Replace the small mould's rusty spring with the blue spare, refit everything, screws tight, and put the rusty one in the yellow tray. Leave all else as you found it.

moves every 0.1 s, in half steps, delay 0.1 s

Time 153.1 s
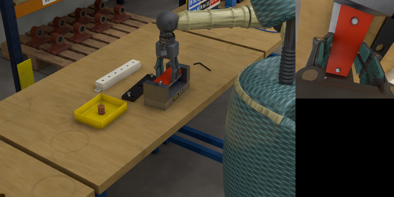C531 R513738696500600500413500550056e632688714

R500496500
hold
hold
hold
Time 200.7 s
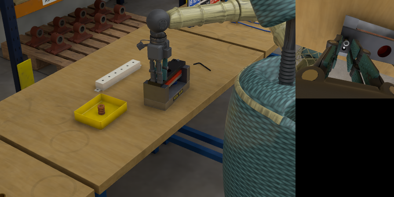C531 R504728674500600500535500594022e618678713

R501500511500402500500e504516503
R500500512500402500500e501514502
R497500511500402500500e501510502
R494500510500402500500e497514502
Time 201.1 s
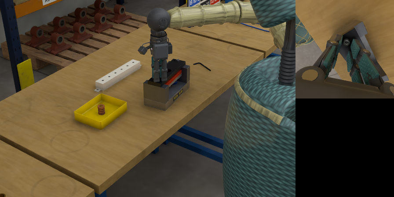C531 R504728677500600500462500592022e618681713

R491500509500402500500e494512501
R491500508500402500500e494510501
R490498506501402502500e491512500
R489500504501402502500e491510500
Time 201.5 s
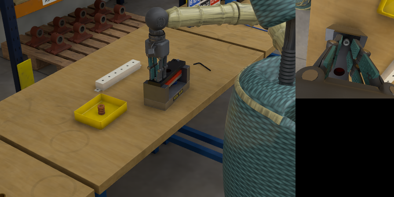C531 R502728679500600500409500542022e617684713

R488502502502402499500e487512501
R487500498502400499500e484510500
R486500496500398500500e484512500
R488498495500398500500e488508500
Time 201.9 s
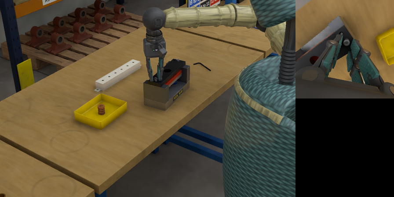C531 R499728679500600500406500467022e613687713

R489500492500398500500e488508500
R491500489500398500500e488510500
R493500492500424500486
R500500500500500500500
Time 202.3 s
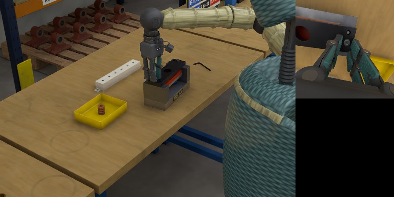C531 R497728677500600500449500414019e611688713

R506498506500572500500e510496501
R509498509500600500500e514494501
R510498506500604500500e514492501
R512498505500602500500e516488500
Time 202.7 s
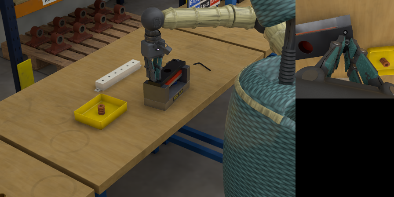C531 R499728679500600500408500462012e613687713

R513498502500602500500e516488500
R513498499500602500500e513488499
R511498496500598500500e509490500
R510498494499598498500e509488500
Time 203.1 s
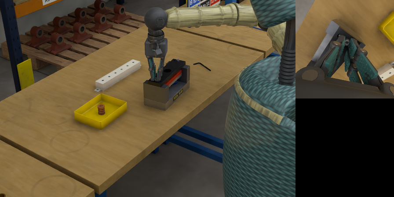C531 R502728679500600500407500537012e617685713

R509498492499598498500e506488499
R507498492500598500500e506488499
R506498490500598500500e503486498
R503498489500598500500e503484498
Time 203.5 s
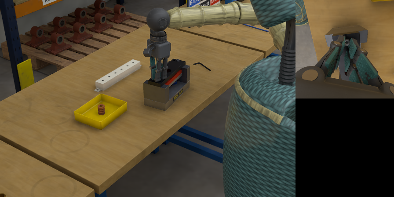C531 R504729677500600500457500590012e618682713

R500498488500598500500e499488498
R498498488500598500500e497490499
R496498489498598501500
R494496490498598501500
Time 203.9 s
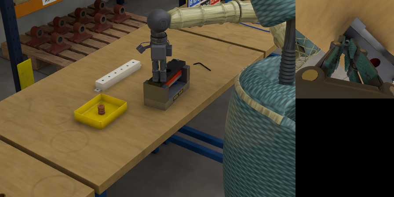C531 R504729674500600500530500595012e618679713

R492496491500598500500e494484497
R491496491500598500500e491484496
R489496492501598502500e491484496
R488496495501600502500e488482495
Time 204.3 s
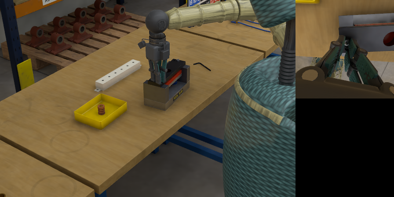C531 R502729672500600500587500550012e616675712

R486496496500602500500e491480496
R486496499500602500500e488482495
R485496502502602499500e488480495
R489496504502582499500e494484497
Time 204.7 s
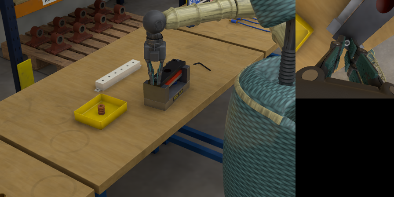C531 R500729672501600499597499474012e613672711

R495496503501542502500
R498496501
hold
hold
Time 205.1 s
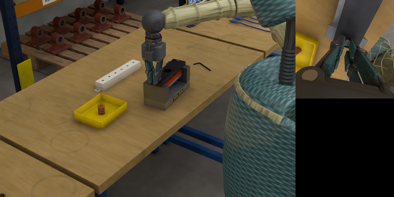C531 R499729672500600499590500457012e613671711

R503496498502456499510
R510496497502412499500e506512503
R512498498500396500500e510522506
R514500501500396500500e512520505
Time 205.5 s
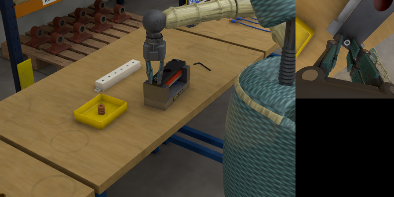C531 R501728672500600500600500508022e614673712

R512500505501400502500e511514503
R510500506501402502500e511516503
R510500506502402499500e509518504
R508502507502402499500e506518503
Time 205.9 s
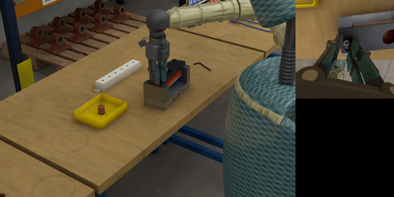C531 R503728673500600500567500574022e617677712

R505500509500402500500e506516503
R504500511500402500500e504516503
R502500512500402500500e505510502
R500500512500402500500e501514502
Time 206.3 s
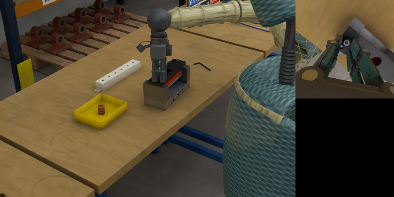C531 R504728676500600500498500600022e618680713

R497498511500402500500e497516502
R494500510500404500500e494514501
R491500509500404500500e494512501
R491498508502402499500e491508500
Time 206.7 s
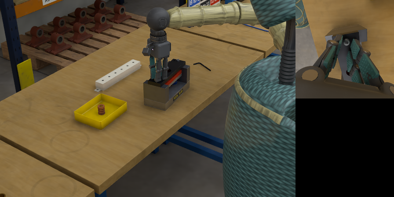C531 R503728678500600500431500572022e618683713

R490500506502402499500e491508500
R488502502500402500500e491508500
R488500502500400500500e488508500
R488498500501400502500e488510500
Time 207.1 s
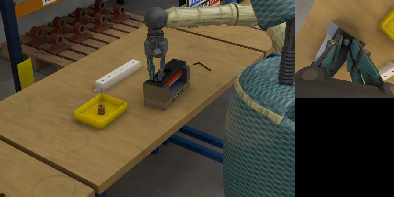C531 R501728679500600500400500505022e615685713

R486500496500400500500e487512501
R488500495500398500500e484512500
R489500492500398500500e488508500
R491500489500398500500e488510500
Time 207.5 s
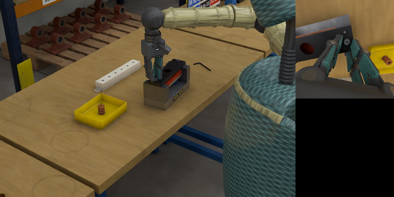C531 R498728678500600500425500434022e612687713

R493498492500424500486
R499500498500500500500
R506500506500570500500
R509500509500600500500e514494501
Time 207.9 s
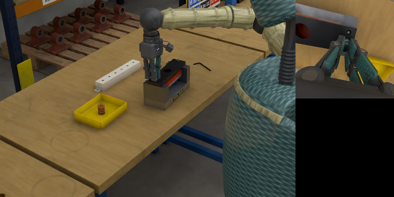C531 R498728678500600500430500429012e612687713

R510500506500604500500e514496501
R512500505502602499500e514494501
R513500502502602499500e512492500
R512500498500600500500e513486499
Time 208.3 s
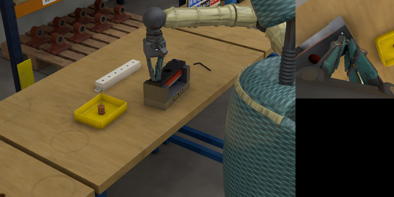C531 R501728679500600500400500500011e615686713

R511500496500600500500e513486499
R510500494499598498500e509490500
R509500492499596498500e507494501
R507500492500598500500
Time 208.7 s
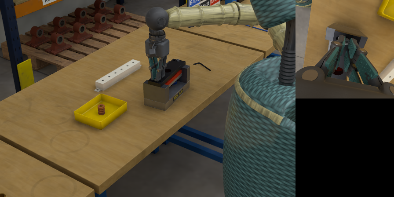C531 R503728678500600500421500561011e617684713

R506500490500598500500
R503500489500598500500e503486498
R500500488500598500500e499492498
R498500488498598501500e499490498
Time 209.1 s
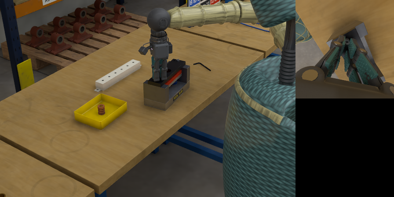C531 R504728676500600501493499600011e618680713

R496500489498598501500e496486497
R494500490500598500500e495488498
R492500491500598500500e492488498
R491500491500598500500e491482496
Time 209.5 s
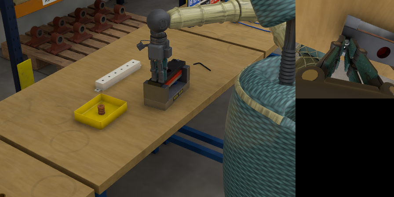C531 R504728673500600500563500578011e617677712

R489500492500598500500e491482496
R488500495500600500500e489486497
R486500496500600500500e489486497
R486500499501602502500e491482496
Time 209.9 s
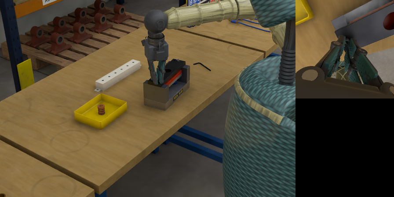C531 R501728672501600500599499513011e614674712

R486500503501602502500e493480495
R489500504500582500500e494486497
R495500503500542500500
hold
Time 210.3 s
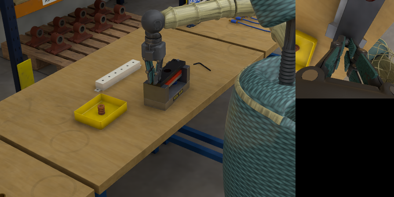C531 R499728672500600500590499457011e613671711

hold
R504500500500456500511
R511500499500412500500e509516504
R512500498501396502500e512520505
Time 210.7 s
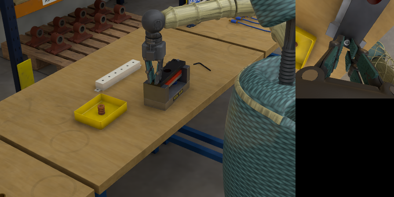C531 R500728672500600500599500488022e614672711

R513500499501396502500e512520505
R513500502500400500500e509518504
R510500506500402500500e511514503
R508500507502402499500e509516504
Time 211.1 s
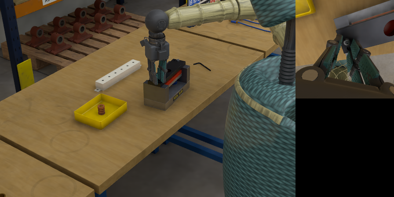C531 R503728673500600500579500561022e617676712

R507500508502402499500e506516503
R505500509500402500500e506518503
R504500511500404500500e506518503
R502500512500402500500e504514503
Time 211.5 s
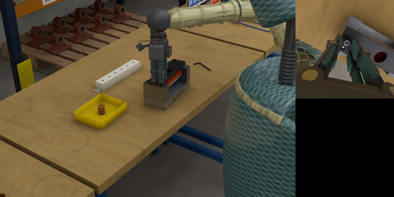C531 R504728675500600500517500599022e618680713

R500500512500402500500e501514502
R497500511500402500500e498512501
R494500510500402500500e498508501
R493498508500402500500e494512501
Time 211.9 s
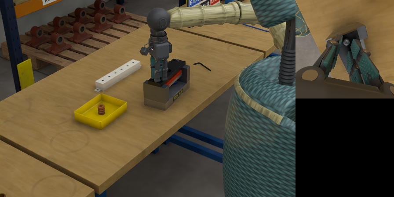C531 R504728677500600500445500584022e618682713

R491500508500402500500e491510500
R490500506500404500500e491510500
R489500504501404502500e488510500
R488500502501400502500e488508500
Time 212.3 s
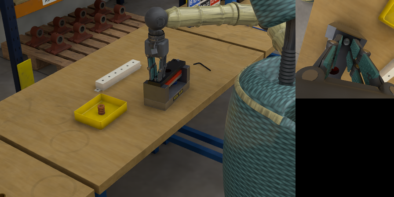C531 R501728679500600500403500525022e616685713

R487500498502398499500e484510500
R486500496502398499500e484510500
R488500495500398500500e486508499
R489500492500398500500e488508500
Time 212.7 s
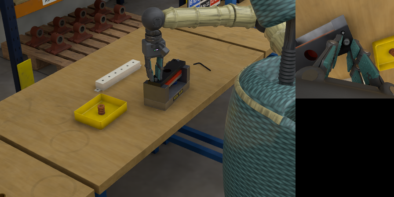C531 R499728679500600500414500449022e613687713

R491500491500398500500e488510500
R493498492500424500486e491510500
R499500498500502500500
R506500506500572500500
